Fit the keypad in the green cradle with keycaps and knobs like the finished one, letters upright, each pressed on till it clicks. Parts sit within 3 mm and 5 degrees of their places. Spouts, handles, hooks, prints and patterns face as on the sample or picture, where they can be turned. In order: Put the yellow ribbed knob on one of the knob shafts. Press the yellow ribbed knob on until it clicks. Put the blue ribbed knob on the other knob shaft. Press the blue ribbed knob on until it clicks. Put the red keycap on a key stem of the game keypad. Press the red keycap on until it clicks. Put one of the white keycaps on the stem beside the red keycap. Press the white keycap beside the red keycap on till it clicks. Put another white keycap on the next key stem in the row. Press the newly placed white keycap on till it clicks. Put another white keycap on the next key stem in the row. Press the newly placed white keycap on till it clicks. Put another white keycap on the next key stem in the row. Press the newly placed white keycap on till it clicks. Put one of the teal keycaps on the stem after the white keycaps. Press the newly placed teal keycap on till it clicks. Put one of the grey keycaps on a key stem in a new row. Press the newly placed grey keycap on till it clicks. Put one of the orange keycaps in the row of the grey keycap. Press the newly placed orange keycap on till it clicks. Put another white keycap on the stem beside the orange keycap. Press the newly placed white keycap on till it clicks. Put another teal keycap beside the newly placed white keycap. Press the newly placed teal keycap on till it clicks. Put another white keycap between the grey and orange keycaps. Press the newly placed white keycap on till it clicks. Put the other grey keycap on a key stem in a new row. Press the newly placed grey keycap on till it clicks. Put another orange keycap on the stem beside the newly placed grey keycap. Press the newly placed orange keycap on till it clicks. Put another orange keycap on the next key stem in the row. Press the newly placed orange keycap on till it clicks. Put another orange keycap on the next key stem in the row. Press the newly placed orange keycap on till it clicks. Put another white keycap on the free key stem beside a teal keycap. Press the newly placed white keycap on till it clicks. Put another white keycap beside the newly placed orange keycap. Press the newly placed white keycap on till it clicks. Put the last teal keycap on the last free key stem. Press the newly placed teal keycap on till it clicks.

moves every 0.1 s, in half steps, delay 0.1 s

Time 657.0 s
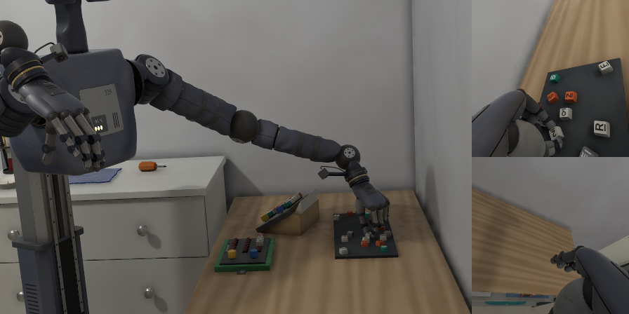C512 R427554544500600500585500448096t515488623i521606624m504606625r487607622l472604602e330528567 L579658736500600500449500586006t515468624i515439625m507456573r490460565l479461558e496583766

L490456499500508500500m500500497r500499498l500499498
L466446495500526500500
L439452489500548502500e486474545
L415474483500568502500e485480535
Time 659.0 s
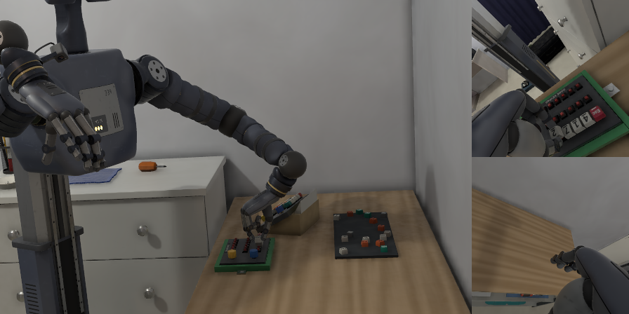C512 R427554544500600500585500448096t515488623i521606624m504606625r487607622l472604602e330528567 L502651720500600500600500491004t515467625i516439625m507456570r490459562l478460556e489581779

hold
L500500498500504500500
L502502496500506500500e507498493
L502506496500504500500
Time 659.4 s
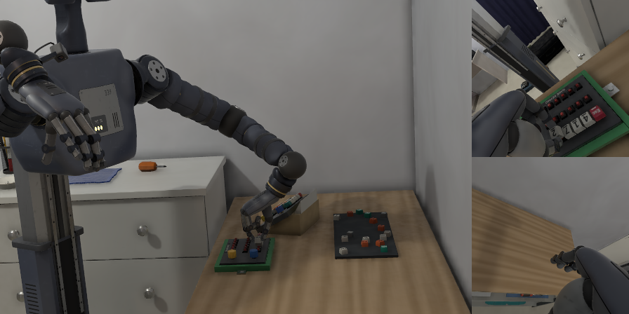C512 R427554544500600500585500448096t515488623i521606624m504606625r487607622l472604602e330528567 L502651720500600500599500489004t515467625i516439625m507456570r490459562l478460556e490581778

L502510498
L500512500
L498512502
L498510502
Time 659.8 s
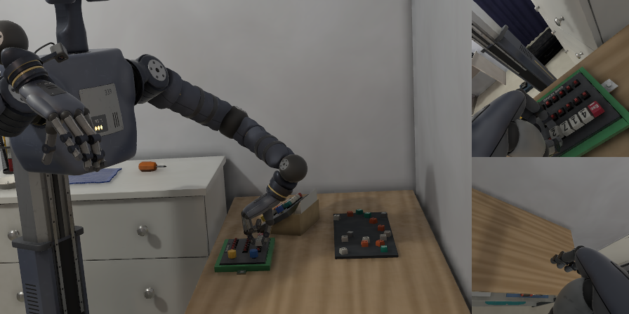C512 R427554544500600500585500448096t515488623i521606624m504606625r487607622l472604602e330527567 L502653720500600500599500488004t515467625i516439625m507456570r490459562l478460556e490582777

L500508500
hold
L500502500
hold
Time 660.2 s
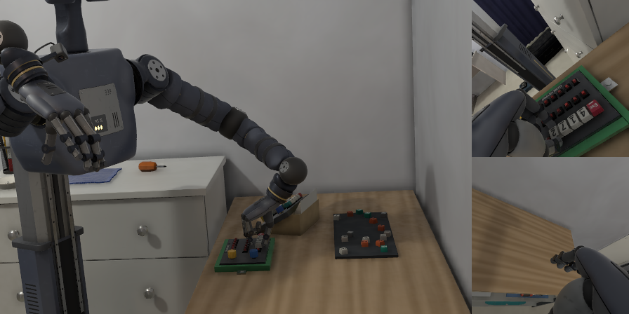C512 R427554544500600500585500448096t515488623i521606624m504606625r487607622l472604602e330527567 L502654720500600500599500488005t515467625i516439626m507456570r490459562l478460556e489582777

hold
Lt500498500i500502500
Lt500499500i500500501
L500500500t500501500i500499500
Lt500503499i500497499
Lt500504500i500496499
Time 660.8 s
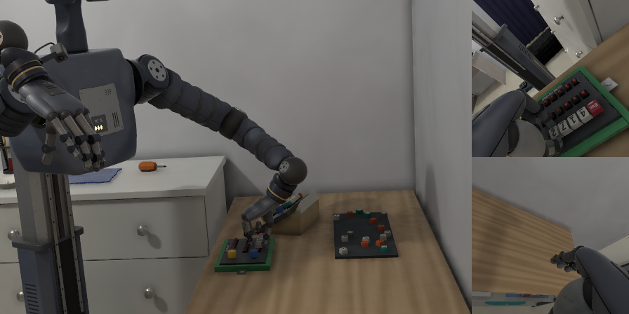C512 R427554544500600500585500448096t515488623i521606624m504606625r487607622l472604602e330527567 L502654720500600500599500488007t515468625i516437626m507456570r490459562l478460556e489582777

L500498500t500509500i500492500m500500501r500500501l500500501
L498488500t500509500i499493500m500500502r500500502l500500502
L496480502t500506500
L484480501504500498500m499500503r500500502
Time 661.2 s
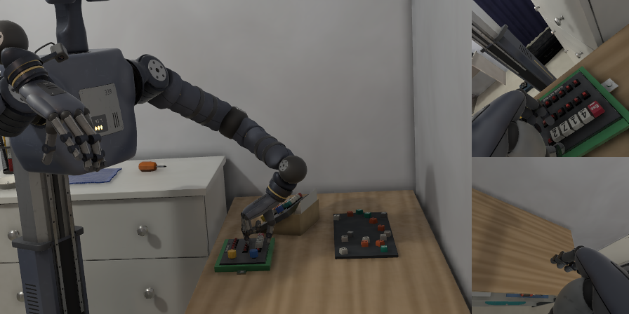C512 R427554544500600500585500448096t515488623i521606624m504606625r487607622l472604602e330527567 L501652720500600500599500488020t515477624i515429625m507456571r490459564l478460558e490581777

L472484502506500499500l501500501
L468494501506500499500r500501501
L470504501506500499500m500500501
L482512500l500501501
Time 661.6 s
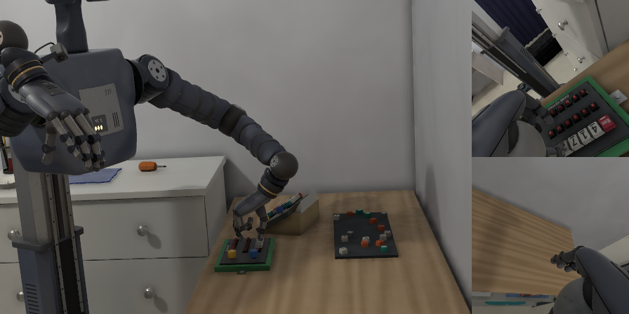C512 R427554544500600500585500448096t515488623i521606624m504606625r487607622l472604602e330527567 L495651720502600505599499488021t515478625i515428625m506457573r490460566l479460559e489581779

L494516499
L498520502
L498524504500500500500
L498530506
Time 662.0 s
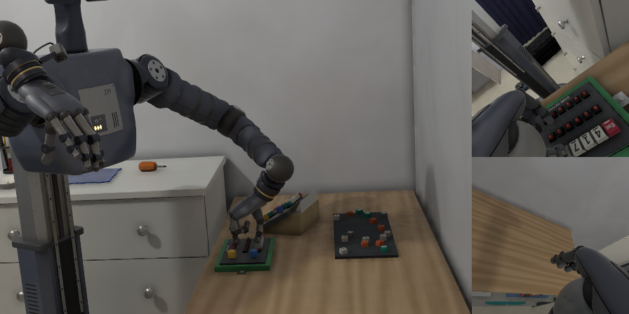C512 R427554544500600500585500448096t515488623i521606624m504606625r487607622l472604602e330527567 L494652720504600505599497488021t515478624i515428625m506457574r490460566l479461559e488581779

L498536506
L499536506t499500501
hold
hold
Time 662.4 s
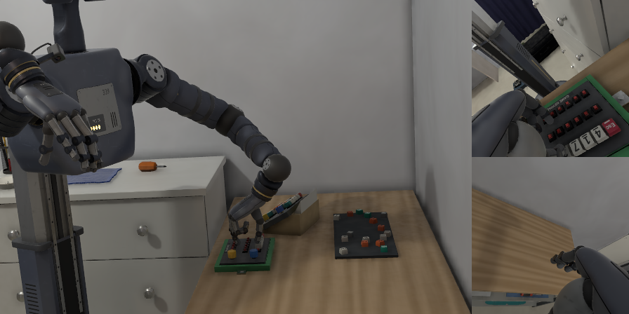C512 R426555544500600500585500448096t515488623i521606624m504606625r487607622l472604602e330527567 L494652720506600505599494488021t516478624i515428625m506457574r490460566l479461559e488581779

L499514506t499498501i500505500
L503492508501498510500
L527476512497482510500t500496500i500505500
L555464519496464506500t501495500i500503500
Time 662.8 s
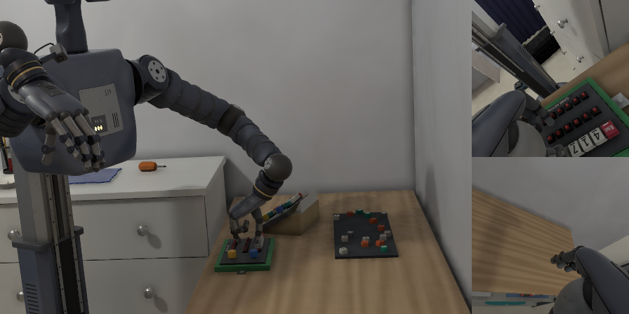C512 R428555544500600500585500448096t515488623i521606624m504606625r487607622l472604602e330528567 L495651721503600505599497490018t515477624i515432625m506457574r490460566l479461559e488581780

L576474524494446501500t501499500i500501500
L594490530492434499500t500497499i500504499m500500499r500500499l500500499
L603500535492428499500t500497500i500501500m500500501r500500501l501500500
L605502535492426497500t500497499i500503499m500499500r499500500
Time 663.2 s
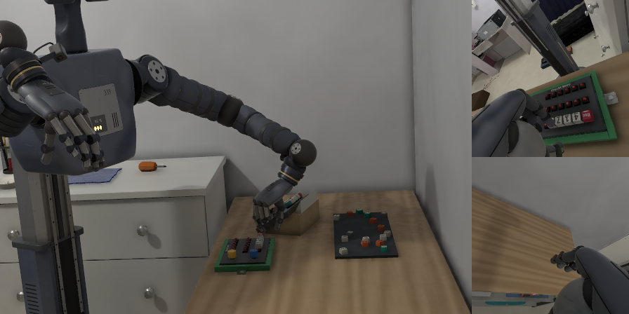C512 R427554544500600500585500448096t515488623i521606624m504606625r487607622l472604602e330527567 L516647727501600500592499539012t515473624i515435625m506457573r490460565l479461559e487574785

L603502537492426495500t500498500m500500498r500500498l500499499
L599500540493428493500t500500501i500499500m500500501r500500501l500500501
L594500546495426492500t500499500i500501500m500501500r500499500l500500499
L592500554497426490500t500498500m500500499r500499499l500500499
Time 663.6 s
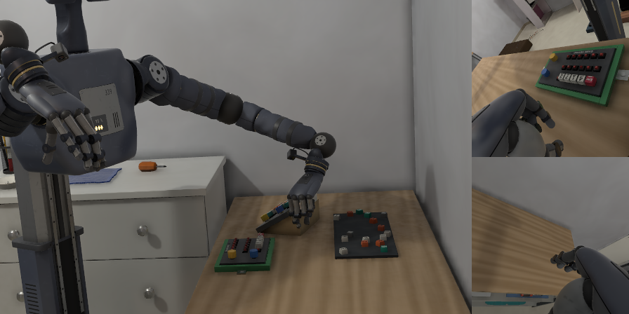C512 R427554544500600500585500448096t515488623i521606624m504606625r487607622l472604602e330527567 L538647736506600496557500582010t515471624i516436625m506457574r490460566l479461559e486572787

L587500564497426490500t500501500i500499501m500500501r500500501l500500501e490480519
L582500571497426490500r500501501l500500501
L576500575499426490500t500501500
L572502578501426490500
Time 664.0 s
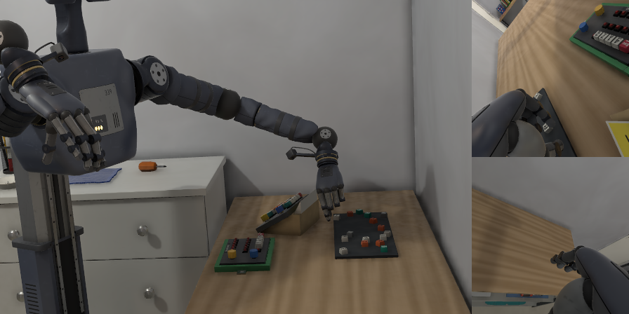C512 R427554544500600500585500448096t515488623i521606624m504606625r487607622l472604602e330528567 L557647751513599499504500600011t515472624i516435626m506457574r490460566l479461559e484569791

L570502580503426490500
L570500580503428490500
L570500578505428490500
L570504578505428490500
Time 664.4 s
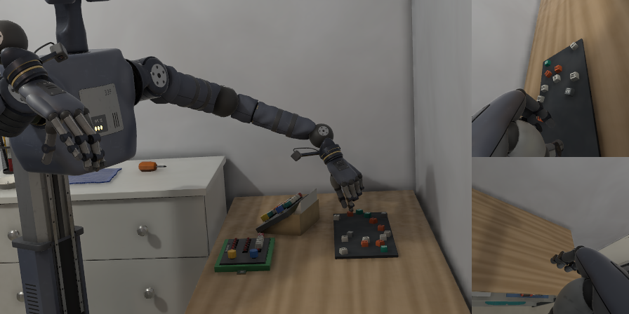C512 R427554544500600500585500448096t515488623i521606624m504606625r487607622l472604602e330528567 L572647769517598510451500587011t515471624i516435626m506457575r490460566l479461559e483568792

L568508574507430493500e519502484
L561516565506438495500e528510472
L543528542504458494500
L521538518504480496500
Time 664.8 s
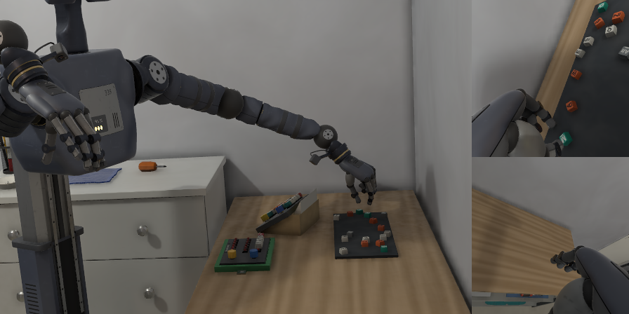C512 R427554544500600500585500448096t515488623i521606624m504606625r487607622l472604602e330528567 L585650784514597520418500558011t515471624i516435626m506457575r490460566l479461559e488571787

L506528504
hold
hold
hold
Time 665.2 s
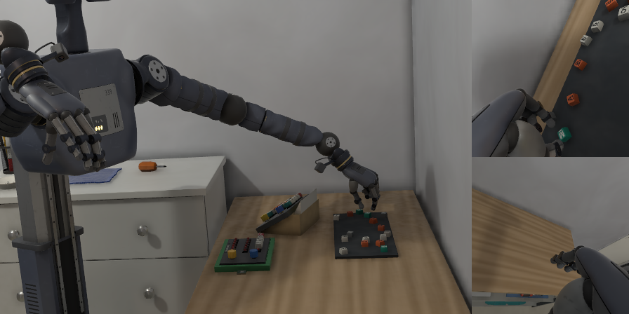C512 R427554544500600500585500448096t515488623i521606624m504606625r487607622l472604602e330528567 L586653784514597522417500555011t515471624i516435626m506457575r490460566l479461559e488573785

L500510500500500500500
L502520500
L502524500
L500522500
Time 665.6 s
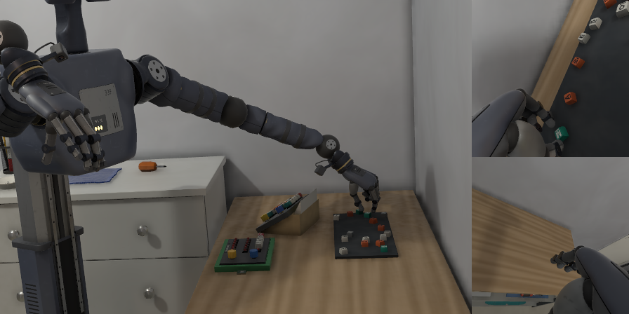C512 R427554544500600500585500448096t515488623i521606624m504606625r487607622l472604602e330528567 L586657784514597521417500555011t515471624i516435626m506457575r490460566l479461559e489576782

L500512500
L500504498
hold
hold
Lt500496500i500506499
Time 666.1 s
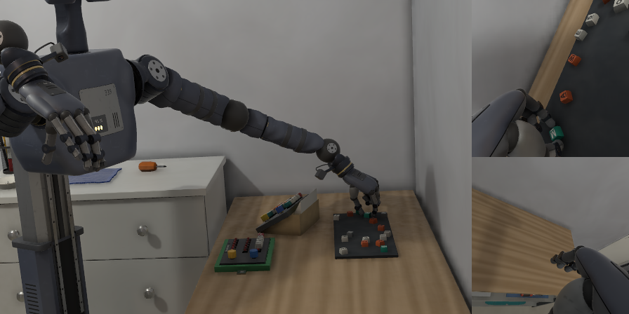C512 R427554544500600500585500448096t515488623i521606624m504606625r487607622l472604602e330528567 L586659784514597522417500555011t515471624i516435626m506457575r490460566l479461559e490577781

hold
Lt500496500i500506500
Lt499500500i499500500
Lt500497499i500502499m500500498r500500499l500500499
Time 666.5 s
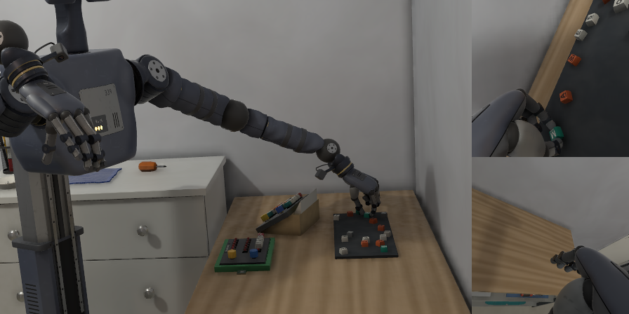C512 R427554544500600500585500448096t515488623i521606624m504606625r487607622l472604602e330528567 L586658784514597522417500555006t515469624i515439626m506457575r490460566l479461559e490577781

Lm500500497r500500498l500500498
L500496500t501495499i501504499m500500497r500500497l501500497
L500480500m500500497
L496460498500502500500r500499498
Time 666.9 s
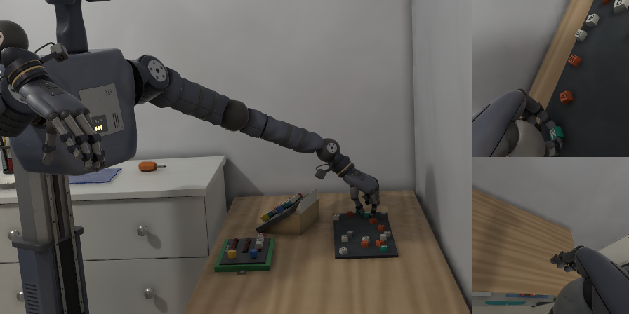C512 R427554544500600500585500448096t515488623i521606624m504606625r487607622l472604602e330528567 L586657784514597522417500555005t515468624i516439625m506457571r490460563l479461557e489576782

L483448483500516500500t500497499m500500498l500499499
L467448465500532500500
L449466443500552500500
L436486428500566500500
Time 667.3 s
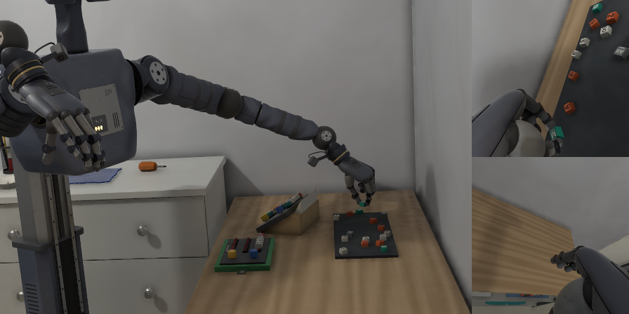C512 R427554544500600500585500448096t515488623i521606624m504606625r487607622l472604602e330528567 L579647777519596518432500573005t515468624i516440625m506456569r490459562l479460556e484567792

L432498422498572502500
L432500424498572502500e489494511
L430502422498572500500e496496506
L430502422498574500500
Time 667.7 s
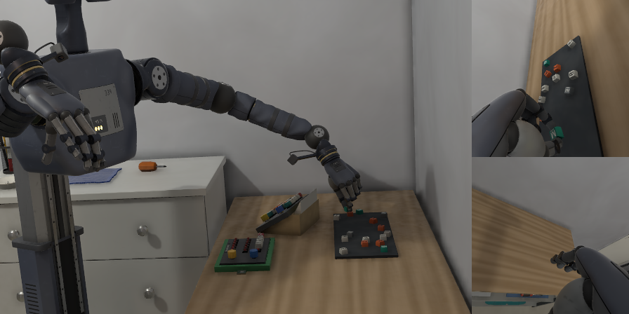C512 R427554544500600500585500448096t515488623i521606624m504606625r487607622l472604602e330528567 L564647760526596506478499598005t515468624i516440625m506456569r490459562l479460556e481565795

L430500424498574502500
L430500426500574502500
L428500428500574500500
L423502431498574502500
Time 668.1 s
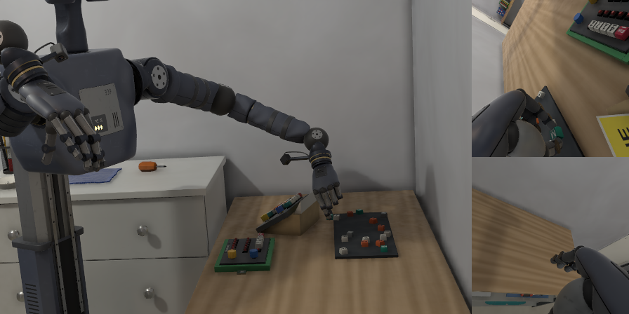C512 R427554544500600500585500448096t515488623i521606624m504606625r487607622l472604602e330527567 L549647743525596492533499594005t515468624i516440625m506456569r490459562l479460556e481567794

L419502439498574502500
L416500443500572500500
L412500446500572500500e511508489
L412500450500572502500e513512485
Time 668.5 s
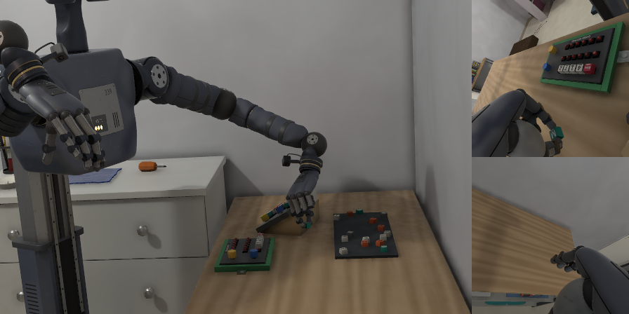C512 R427554544500600500585500448096t515488623i521606624m504606625r487607622l472604602e330528567 L530647731517596480577499563005t515468624i516440625m506456569r490459562l479460556e483570791

L412500452500572502500
L412500452500572502500
L412500454500570502500
L417504457500564502500
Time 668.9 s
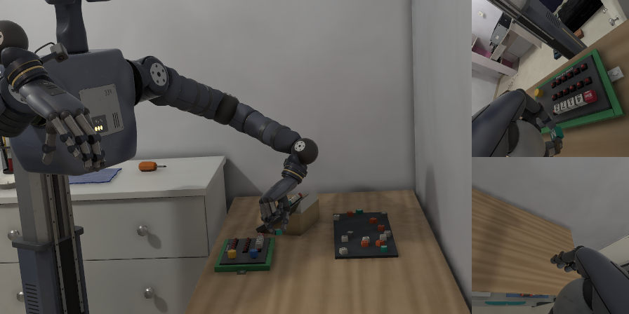C512 R427554544500600500585500448096t515488623i521606624m504606625r487607622l472604602e330528567 L510647720504597474599500514005t515468624i516440625m506456569r490459562l479460556e485575787

L442516471500546500500
L469524483500524500500
L489518493500510502500t501496499r500500499
hold
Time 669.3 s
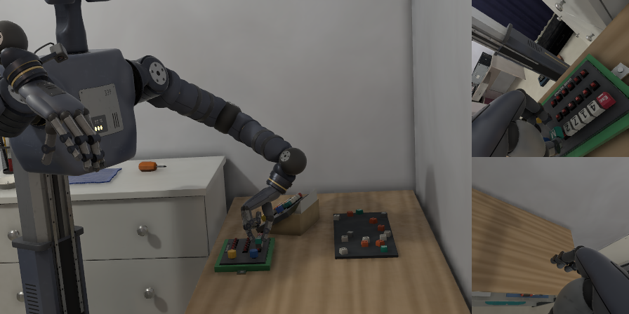C512 R427554544500600500585500448096t515488623i521606624m504606625r487607622l472604602e330528567 L501651716498597474600500491005t515468624i516440625m506456569r490459562l479460556e485580783

hold
L500500502
hold
hold
hold
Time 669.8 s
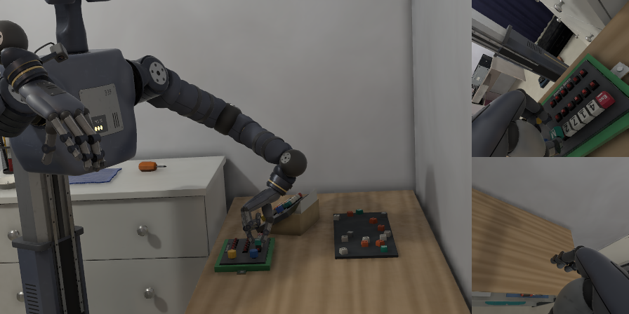C512 R427554544500600500585500448096t515488623i521606624m504606625r487607622l472604602e330528567 L501651716497597474600500491005t516468624i516440625m506456569r490459561l479460556e485580783

L500500502
hold
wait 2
L498500498500502500500
L498502498500504500500
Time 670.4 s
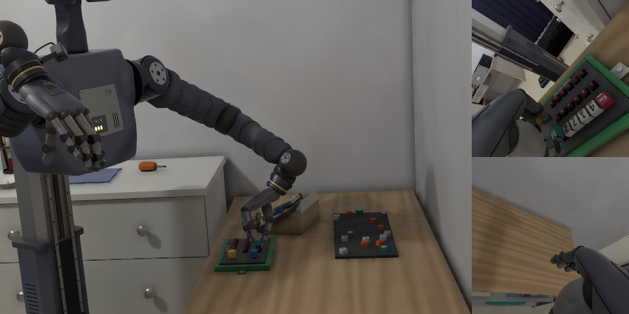C512 R427554544500600500585500448096t515488623i521606624m504606625r487607622l472604602e330528567 L501651716497597474600500490005t516468624i516440625m506456569r490459561l479460556e485580783

L498506498
L500510500
L500512500
L500512500
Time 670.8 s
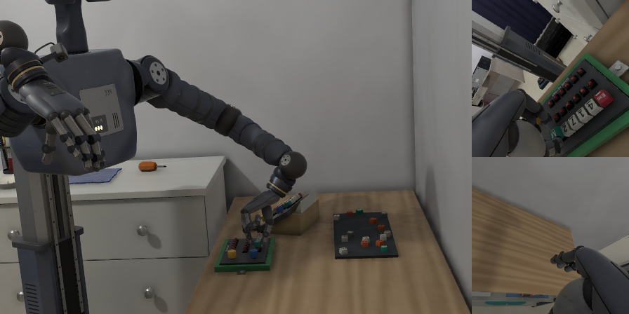C512 R427554544500600500585500448096t515488623i521606624m504606625r487607622l472604602e330528567 L501653716497597474599500489005t516468624i516440625m506456569r490459561l479460556e485581782

L500512500
L500510500
hold
hold
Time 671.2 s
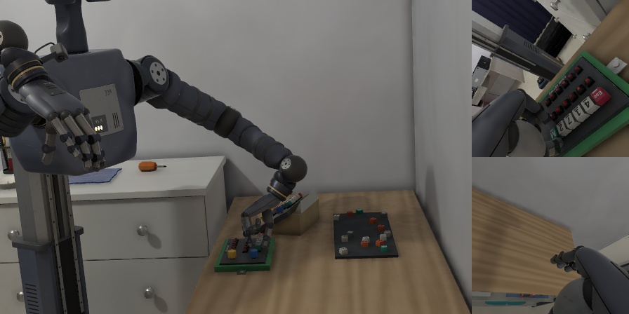C512 R427554544500600500585500448096t515488623i521606624m504606625r487607622l472604602e330528567 L501654716497597474599500489005t516468624i516440625m506456569r490459561l479460556e485582782

Lt501497500
Lt500499500i500501500
L500500500502500500500t500501500i500499500
Lt500502500i500498500
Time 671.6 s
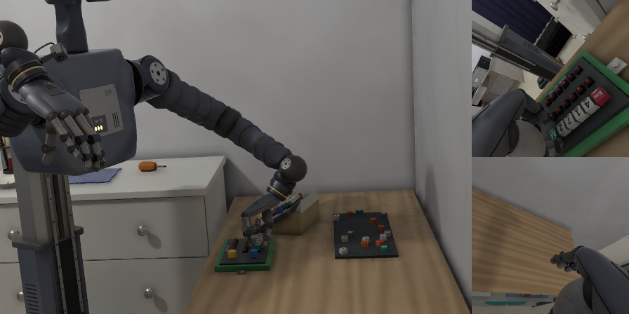C512 R427554544500600500585500448096t515488623i521606624m504606625r487607622l472604602e330528567 L501654716497597475599500489006t515469624i516439625m506456569r490459561l479460556e485582782

Lt500503500i500496500
L500498500t500504500i499495500
L500488500t500507500i499491500m500500502r500500502l500500502
L498478500502500498500t500506500
